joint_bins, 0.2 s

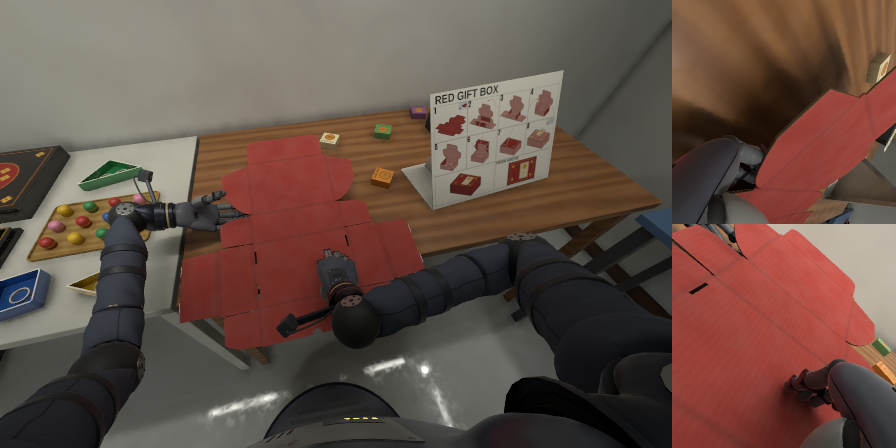R joints 52 28 -98 131 -2 -98 94, 387 -32 789, 21 2 -98, 97 8 22, 96, tips 15 -13 123, 21 106 124, 2 108 125, -13 107 122, -28 104 102. L joints 30 18 1 66 88 -88 74, 599 164 878, -5 -96 28, -42 27 87, 96, tips 15 12 123, 21 -107 124, 4 -106 126, -13 -107 122, -28 -104 102. Torso joints 642. Base. Head -9 52. Camera 124 -12 1347, 61 -9 -78, -15 -99 0

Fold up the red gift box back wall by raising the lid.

129 127 142 122 160 133 120 255 128 128 128 128 128 128 128 128 128 128 128 128 128 128 128 122 126 132 133 131 132 110 255 128 128 128 128 128 128 128 128 128 128 128 128 128 128 128 128 128 128 128 128 128
